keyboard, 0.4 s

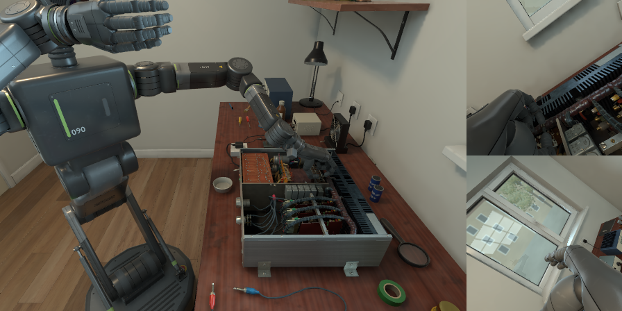R -138 20 504, 88 -9 46, 47 2 -88, 96, tips 15 -12 123, 21 106 124, 4 106 125, -13 107 122, -28 104 102. L 302 536 698, 30 95 -9, -95 30 0, 7, tips 18 -31 106, 18 -62 108, 6 -44 64, -10 -42 58, -22 -41 52. Camera 684, 0 54 84, 100 1 0

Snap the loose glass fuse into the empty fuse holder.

L> d5 f4 s1 x7
